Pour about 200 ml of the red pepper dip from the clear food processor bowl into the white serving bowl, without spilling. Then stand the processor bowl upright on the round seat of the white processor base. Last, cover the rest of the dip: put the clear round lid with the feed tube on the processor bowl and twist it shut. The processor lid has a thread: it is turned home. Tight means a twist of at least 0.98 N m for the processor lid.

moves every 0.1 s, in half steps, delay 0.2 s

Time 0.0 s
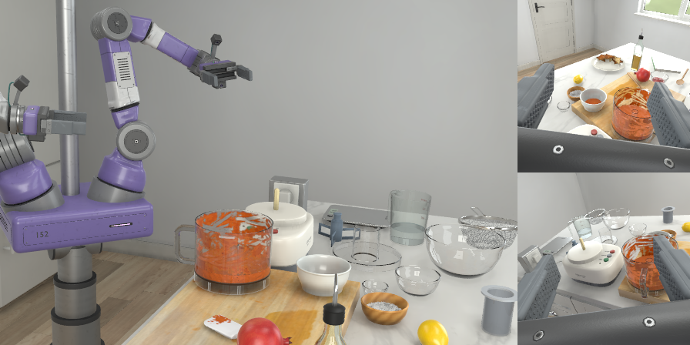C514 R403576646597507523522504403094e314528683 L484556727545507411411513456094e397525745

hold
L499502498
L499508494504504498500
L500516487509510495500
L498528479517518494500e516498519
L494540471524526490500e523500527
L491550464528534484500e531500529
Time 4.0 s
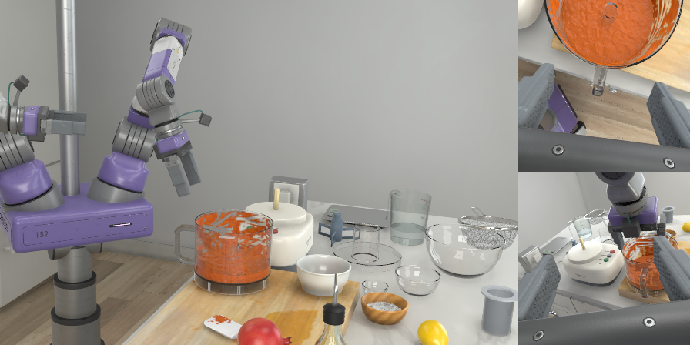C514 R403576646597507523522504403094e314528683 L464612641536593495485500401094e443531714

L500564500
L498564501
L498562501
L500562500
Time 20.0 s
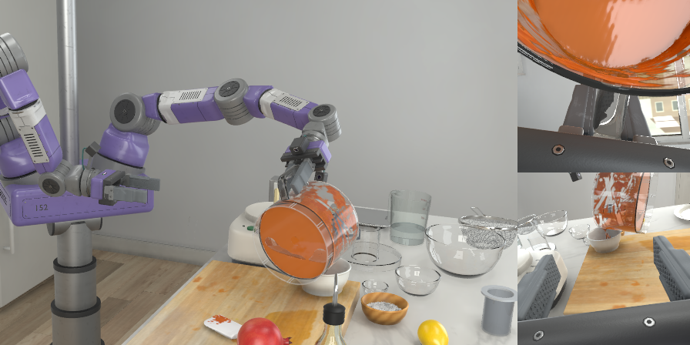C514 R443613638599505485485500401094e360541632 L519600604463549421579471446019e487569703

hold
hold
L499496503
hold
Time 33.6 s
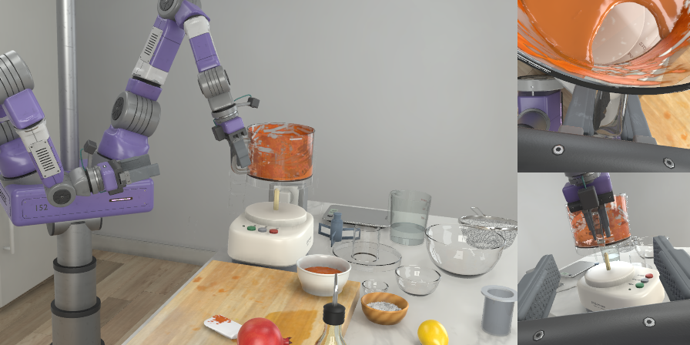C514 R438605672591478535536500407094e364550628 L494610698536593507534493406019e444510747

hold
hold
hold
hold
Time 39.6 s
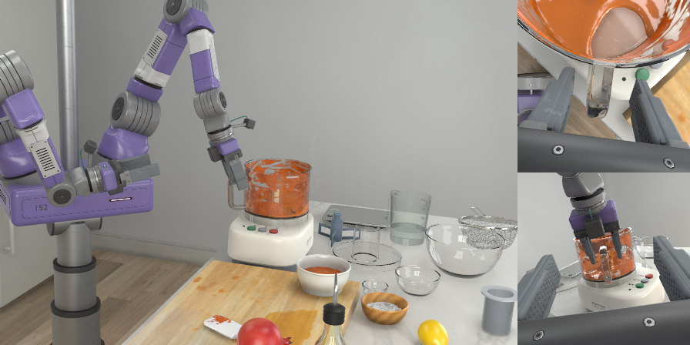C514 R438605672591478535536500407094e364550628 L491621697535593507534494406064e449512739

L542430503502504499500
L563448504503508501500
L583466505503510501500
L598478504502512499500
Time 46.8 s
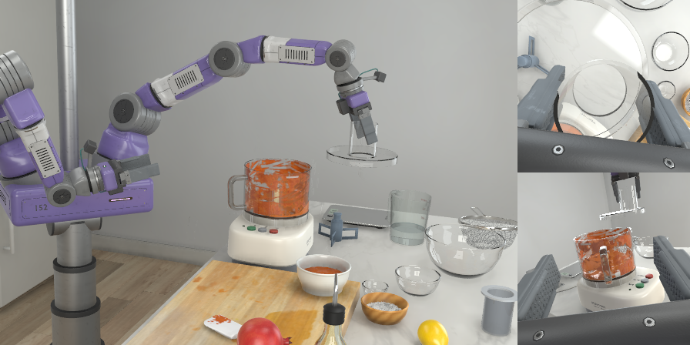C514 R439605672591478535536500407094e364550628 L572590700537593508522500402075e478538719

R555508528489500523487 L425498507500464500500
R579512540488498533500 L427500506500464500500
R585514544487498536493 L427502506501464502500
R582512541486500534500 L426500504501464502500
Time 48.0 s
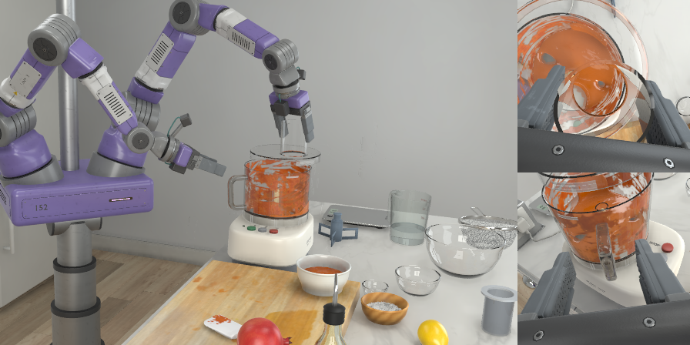C514 R482611694583544535539500408061e386530659 L525592703524593529579499438074e454515729

hold
R500500500500500500500
hold
R503502501500500500497 L500500500501500502500
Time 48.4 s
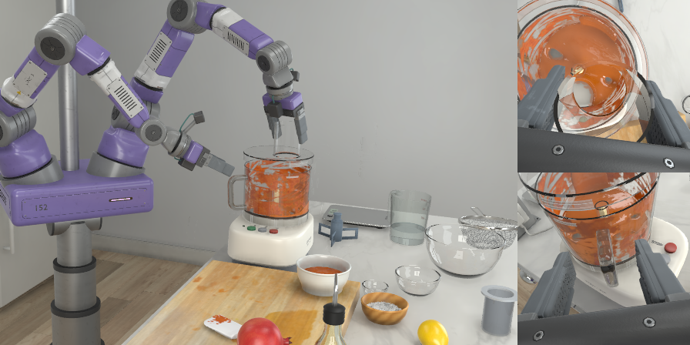C514 R483612695581547534539500408061e386530660 L524592703523593529579500438075e454514729

R507512501 L504508498505500504500
R511524503500500500495 L507516496508500507500
R513528504 L505518497505500506500
R514526506 L503514501
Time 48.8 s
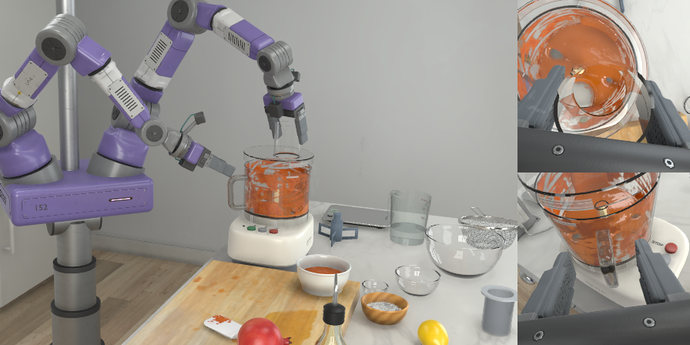C514 R484613695581547534539500408061e387531660 L524593703522593530579502438075e454515727

R513524507 L496508502501500502500
R513526507500500500496 L493504504
R513526504 L495502503500500500500
R513526504500500500497 L496504502499500498500
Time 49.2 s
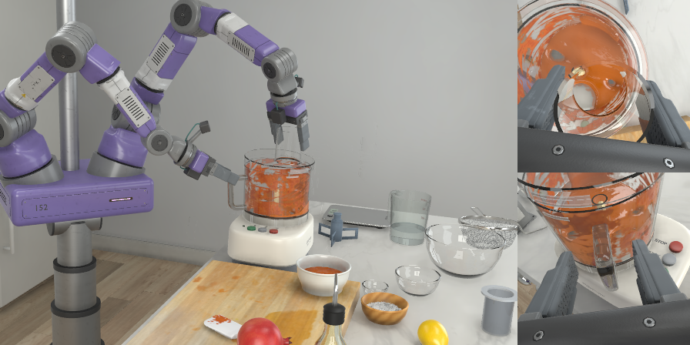C514 R487619696581547534539500408056e392535661 L525596703519593533579506438075e456517724

R513526507 L496504505498500496500
R513526507 L496504505498500496500
R513526507 L496504502499500498500
R512524505500500500460 L498508501499500498500
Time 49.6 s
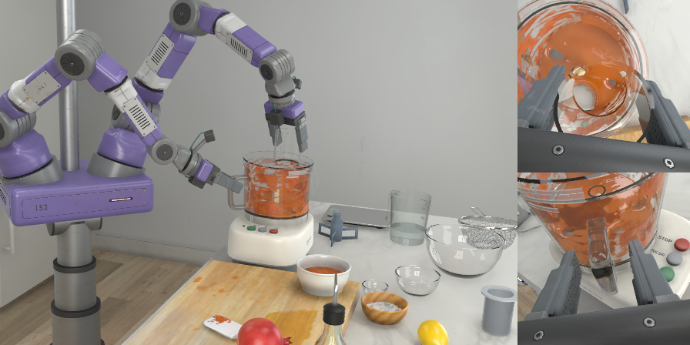C514 R491625698581547534539500408049e398541663 L524597703522593531579502438075e455516726

R506514504500500500460 L498510501
R501504502500500500465 L498508501
L498508501
hold
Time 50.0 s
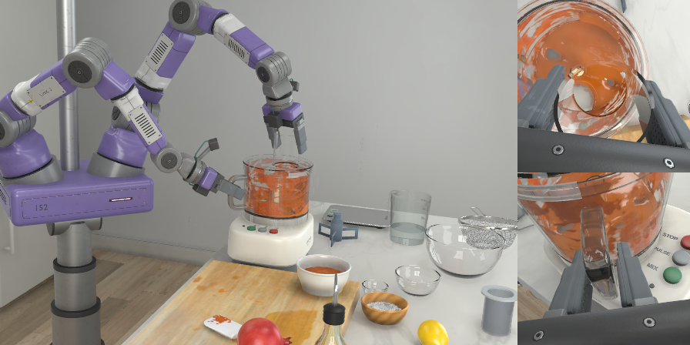C514 R493630699581547534539500408020e400543663 L524599703523593530579501438075e455516727

L500502500
hold
hold
hold
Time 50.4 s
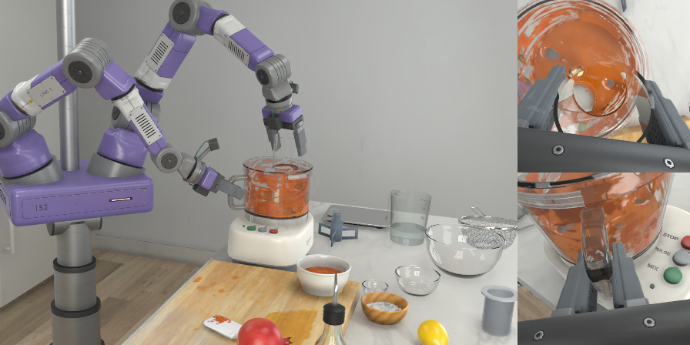C514 R493629699581547534539500408019e400543663 L524600703523593530579500438075e455516726

hold
R499498498
hold
hold
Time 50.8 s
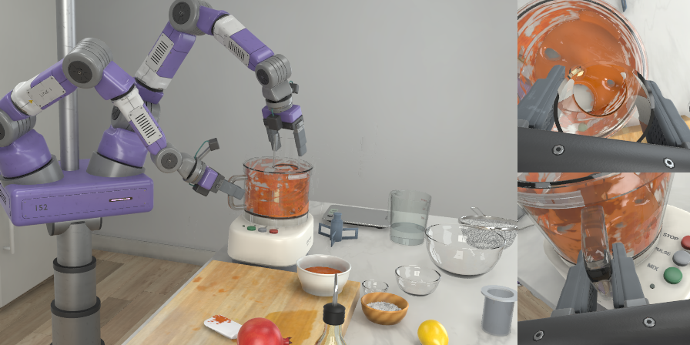C514 R493629699581547534539500408019e400543663 L524600703523593530579500438074e455516726

L496500497501514502500
L493500495501528502500
R499498498 L491500496501534502500
L491500496501536502500
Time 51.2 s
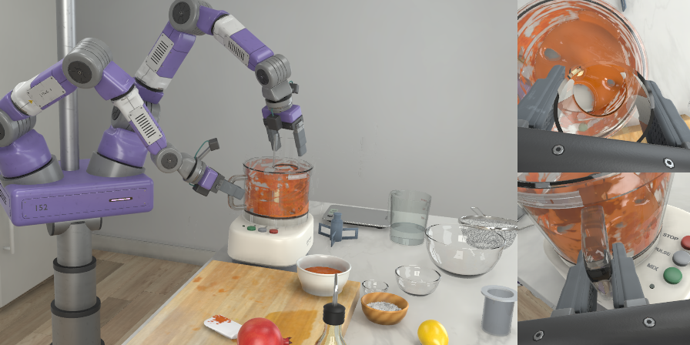C514 R493629699581547535539500408019e400544663 L524600703524593529576500435074e455515727

L491500496501536502500
L489502497501536502500
L489502497501536502500
L489502497501536502500
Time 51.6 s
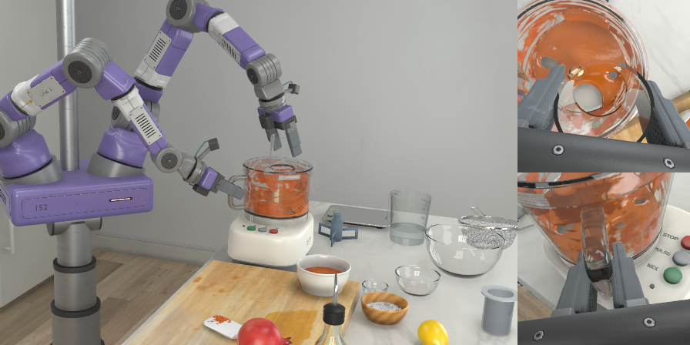C514 R493629699581547534539500408019e400543663 L522600701532593521555500416075e452513734

L490502498501534502500
L491502500501532502500
L491502500501530502500
L492502502501526502500
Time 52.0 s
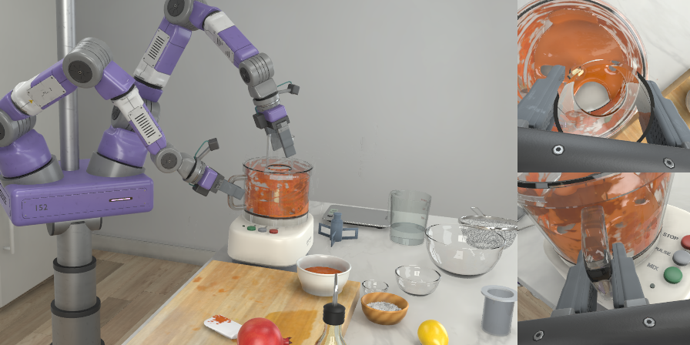C514 R493629699581547534539500408019e401543664 L520600700536593513534500406075e450512738

L494502501501518502500
L494502501501514502500
L494502501503516501500
L494502501502516499500
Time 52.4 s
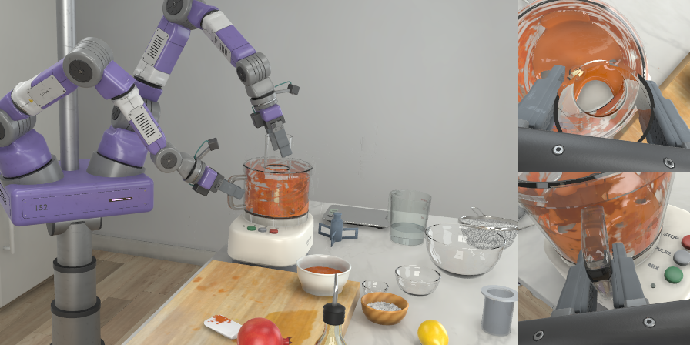C514 R492630699581547534539500408019e400543664 L519600700536593509524500403074e449512740

L492502502502516499500
L492504502503518501500
L494504501503518501500
L492504502503518501500
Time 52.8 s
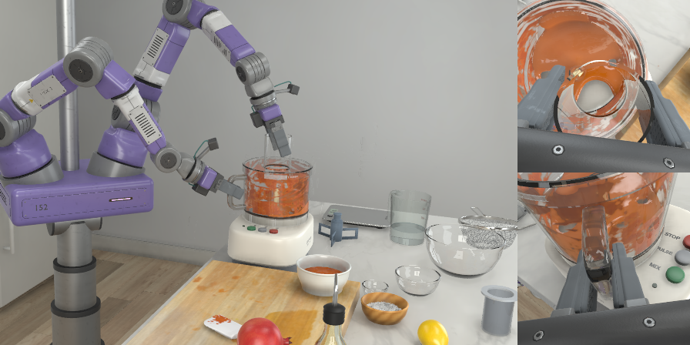C514 R492630700581547534539500408019e401543664 L519600700537593508520500402074e449512741

R500500500 L499498498500500500500
hold
hold
L498498501500498500500
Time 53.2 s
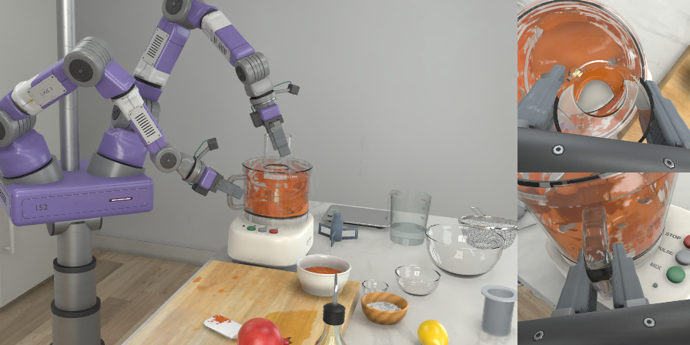C514 R492630700581547534539500408019e401543664 L519600700537593507519500402074e449512741

hold
L497498499
L496498500500502500500
L496498500500506500500
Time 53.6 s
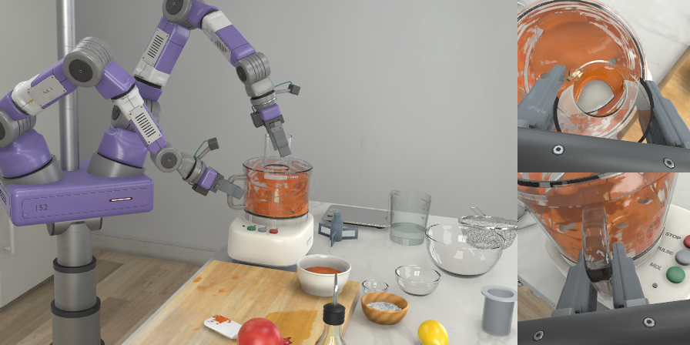C514 R492630700581547534539500408019e400543664 L519600700537593507519500402074e449512741

L495498498500510500500
L493498499500512500500
hold
hold
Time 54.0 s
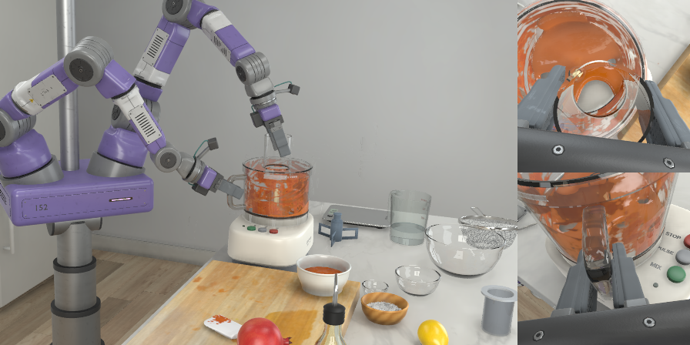C514 R492630700581547534538500408019e401543665 L519600700537593506517500401074e448512742

R502500495
hold
R500500500500500500500 L500498500500500500500
hold
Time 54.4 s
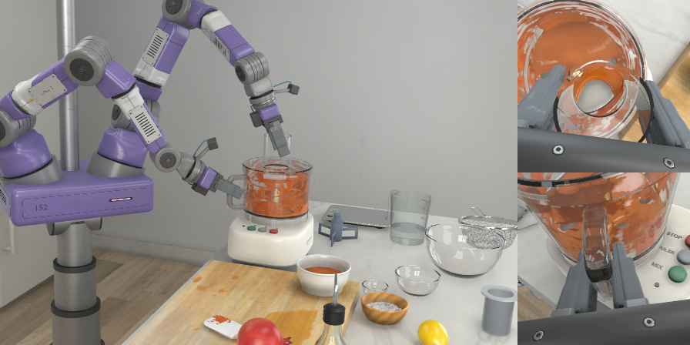C514 R492630700581547534539500408019e401542665 L519600700537593506517500401074e448512742

hold
hold
R498500501500500500500 L498498501500500500500
hold
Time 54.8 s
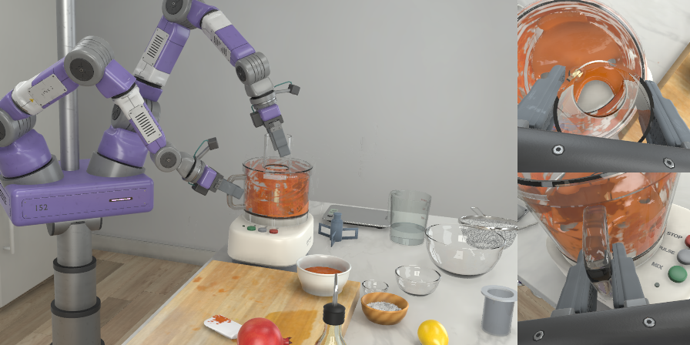C514 R492630700581548534539500408019e401542665 L519600700537593506517500401074e448512742

hold
hold
hold
R498500501500500500540 L498500501500500500520
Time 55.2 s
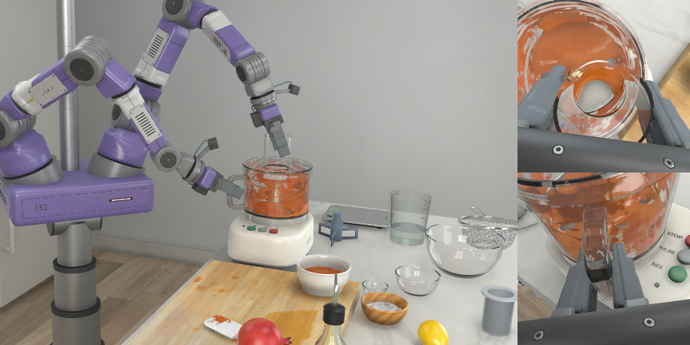C514 R492630700581548534539500408019e401542665 L519600700537593506517500401074e448512742

R498500501500500500540
R498500501500500500540
R498500501500500500540
R500498500500500500535
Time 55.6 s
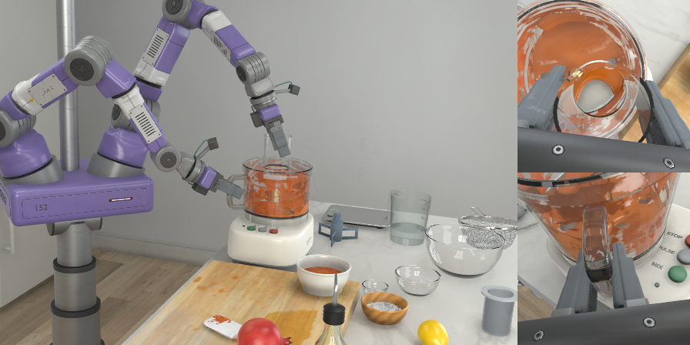C514 R492630700581548534538500408019e401542665 L519600700537593506517500401081e448512742

hold
hold
R500500500
hold
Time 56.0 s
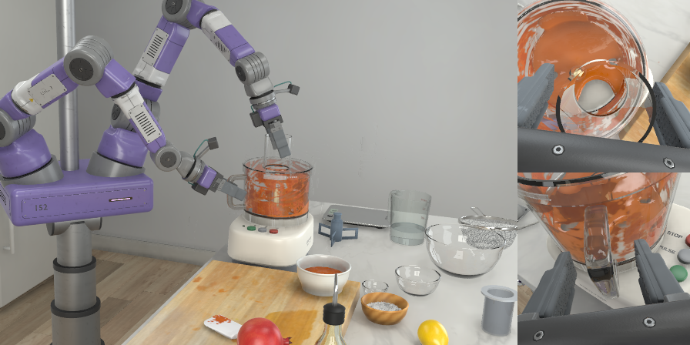C514 R492629700581548534539500408061e401542665 L519600700537593506517500401094e448512742

hold
hold
hold
R500502500501498497500
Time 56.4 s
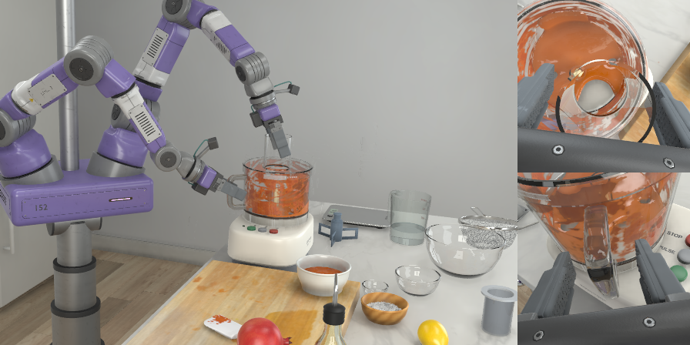C514 R492629700581548534538500408061e401542665 L519600700537593506517500401094e448512742

hold
R500500500500500500500
hold
hold
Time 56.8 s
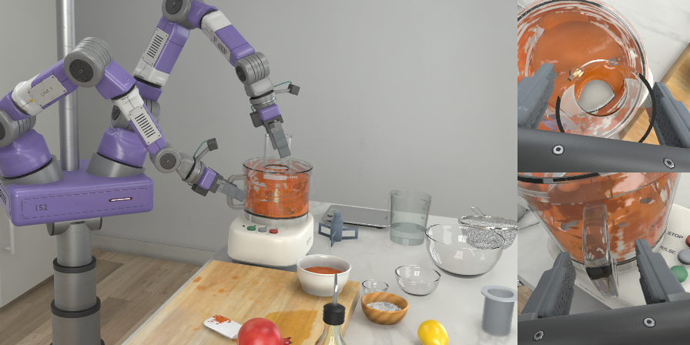C514 R492630700581547535539500408061e401543665 L519600700537593506517500401094e448512742

R478484489500500500508 L497474499500508500500
R458468474500500500516 L492446497500510500500
R448460473 L490434498
R446460478500500500525 L491432500
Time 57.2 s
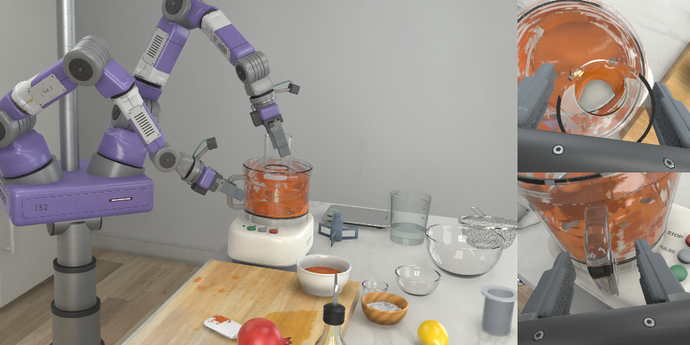C514 R489627699581547534539500408061e397539663 L519597700537593505513500401094e447511745

R449460479 L492426497
R451462478500500500510 L490420498
R451460478 L485412497
R452462480 L481414498
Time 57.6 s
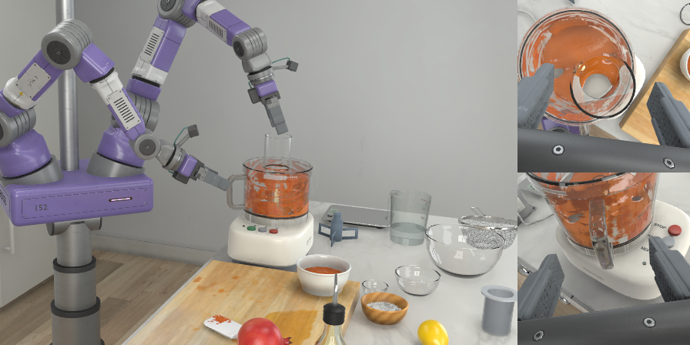C514 R478619694581547534539500408086e388532660 L517583700537593504512500401094e444511749

R469478487 L488446499
hold
L504502500
hold
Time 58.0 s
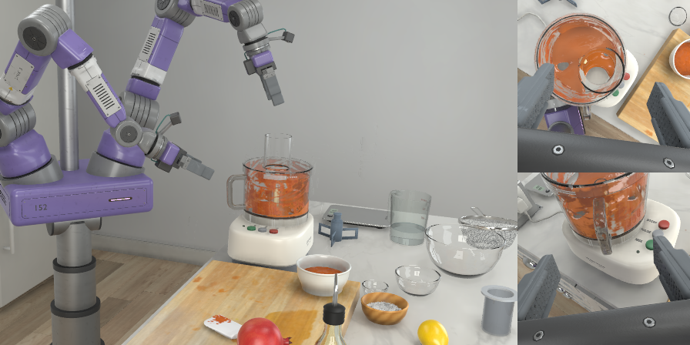C514 R469612690582547534539499408094e377525658 L513566699537593504512500401094e442511753

hold
hold
hold
R500500500 L500500500
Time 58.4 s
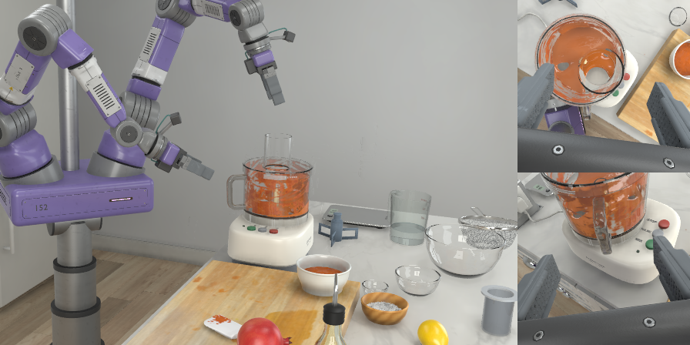C514 R469612690581547534539500408094e377525658 L514566699537593505512500401094e442511753

hold
R500498500
hold
hold
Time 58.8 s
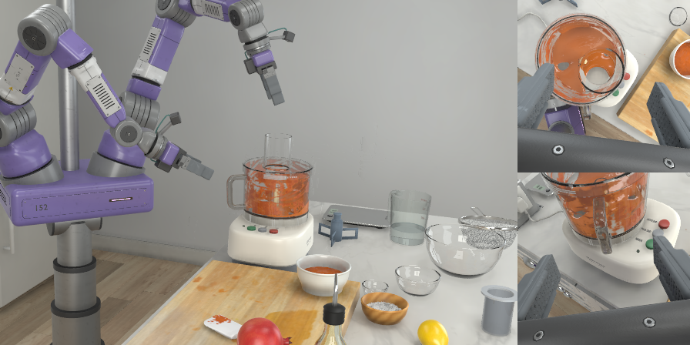C514 R469612690581547534539500408094e377525658 L514566699537593505512500401094e442511753

hold
hold
hold
hold
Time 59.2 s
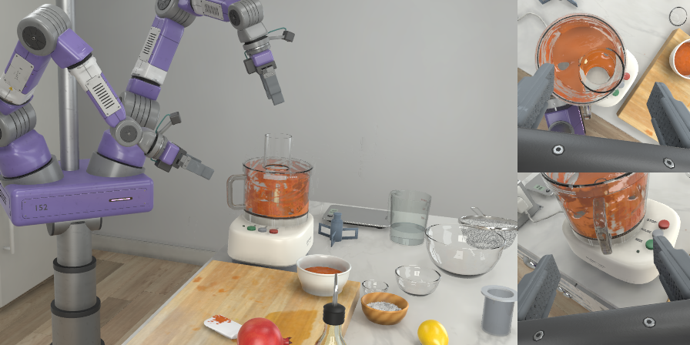C514 R469612690581547534539500408094e377525658 L513566699537593505512500401094e442511753

hold
hold
hold
hold
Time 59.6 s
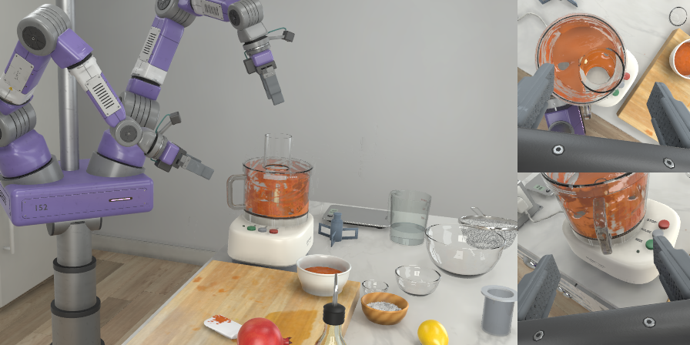C514 R469612690581547534539500408094e377525658 L513566699537593505512500401094e442511753

hold
hold
hold
hold
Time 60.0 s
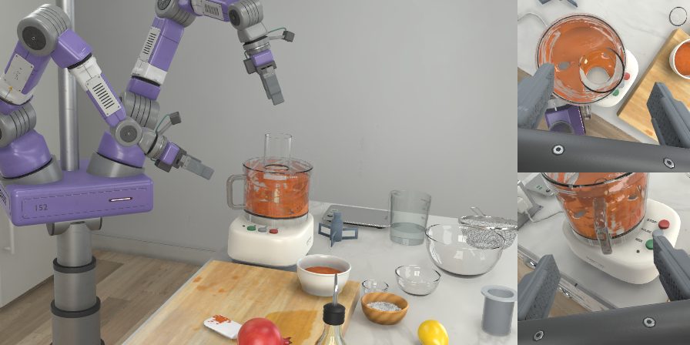C514 R469612690581547534539500408094e377525658 L513566699537593505512500401094e442511753

hold
hold
hold
hold
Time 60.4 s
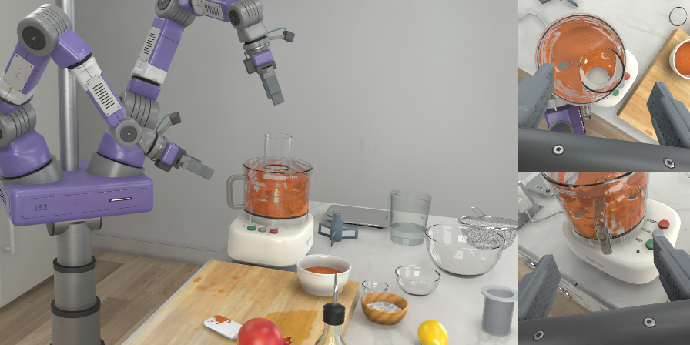C514 R469612690581547534539500408094e377525658 L513566699537593505512500401094e442511753

done
